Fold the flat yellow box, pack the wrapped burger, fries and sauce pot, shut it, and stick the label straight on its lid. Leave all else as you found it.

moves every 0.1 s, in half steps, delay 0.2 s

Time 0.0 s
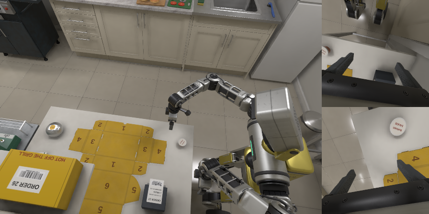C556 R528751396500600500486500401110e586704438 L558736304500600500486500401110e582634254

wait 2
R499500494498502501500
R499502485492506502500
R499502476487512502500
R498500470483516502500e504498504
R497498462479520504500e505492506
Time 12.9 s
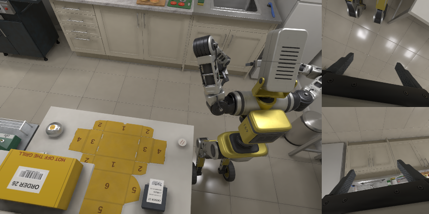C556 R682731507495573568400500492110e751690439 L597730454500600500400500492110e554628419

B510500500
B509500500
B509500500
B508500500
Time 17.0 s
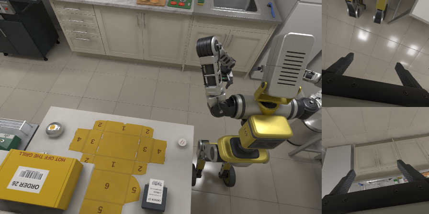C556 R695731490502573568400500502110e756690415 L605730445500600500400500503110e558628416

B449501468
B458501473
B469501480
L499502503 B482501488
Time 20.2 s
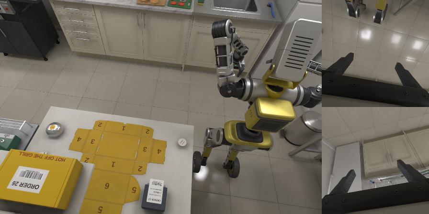C556 R721731516507573568401500510110e776690437 L628730479500600500401500511110e579628454

B547503563
B549503566
B551503568
B552503570
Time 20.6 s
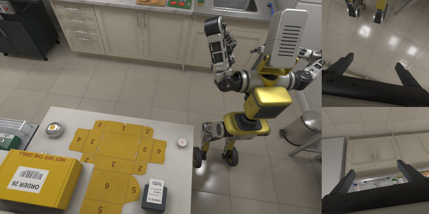C556 R697731547494573568400500492110e766690480 L613730493500600500400500492110e570628459

B554503573
B555504575
R498500501 B557504576
B558504578
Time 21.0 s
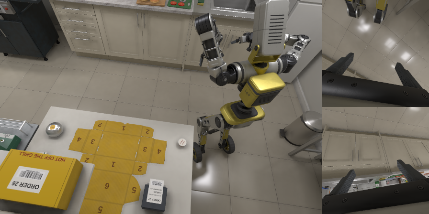C556 R669731573481573566404500473110e746690526 L596730504500600500404500473110e558628463

B559504580
B560505581
B561505582
B562505583
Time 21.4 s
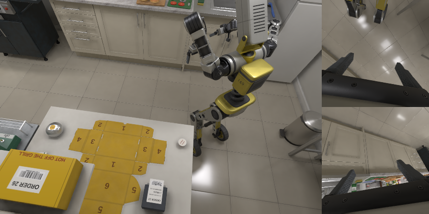C556 R620731600464573558415500448110e711690571 L569730513500600500414500448110e545628464

B562505584
L499500498 B562505584
R499498498 B563505585
B564505585
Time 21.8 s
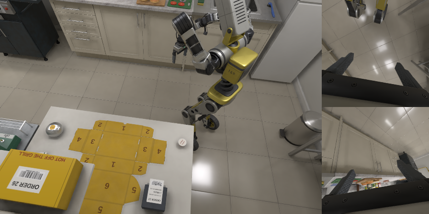C556 R568731612451573547431500428110e664690607 L541730516500600500431500428110e531628462

B564505585
B563505586
B563505586
B563505585
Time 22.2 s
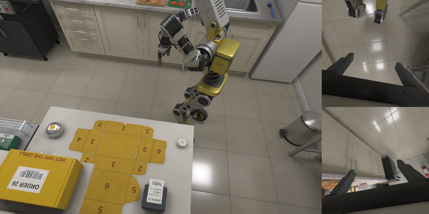C556 R514731611440573532452500412110e608690631 L513730510500600500452500412110e517628456

B562505584
B562505583
B561504583
B561504582
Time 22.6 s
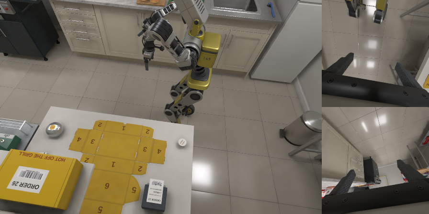C556 R462731595434573515477500403110e547690640 L487730498500600500477500403110e506628446

B560504580
B559505579
B557505578
B556504576
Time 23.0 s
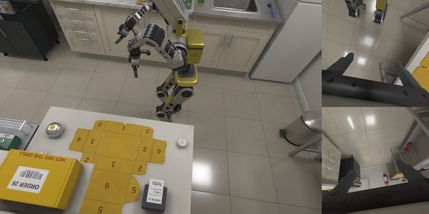C556 R417731567432573498503500400110e488690632 L467730480500600500502500400110e498628435

B555503574
B554503572
B552503570
B550503568
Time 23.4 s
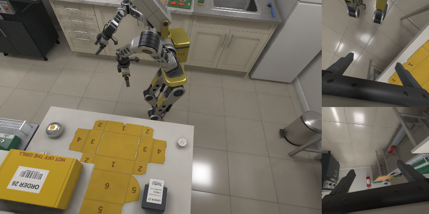C556 R384731532434573482526500403110e437690612 L452730459500600500526500403110e493628422

L500500500 B548503565
R501500502 B546503562
B545503560
B543502557
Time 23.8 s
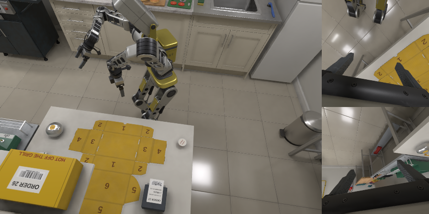C556 R361731495439573469546500411110e397690584 L444730438500600500546500411110e491628411

B540502554
B538502551
B536502548
B533501545
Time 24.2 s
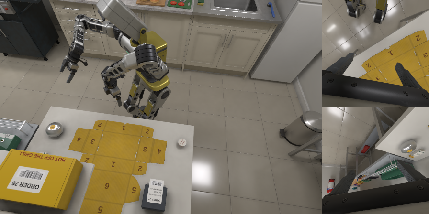C556 R349731460446573458561500421110e368690555 L440730419500600500561500421110e492628401

B531501542
B528501538
B526501535
B523501531
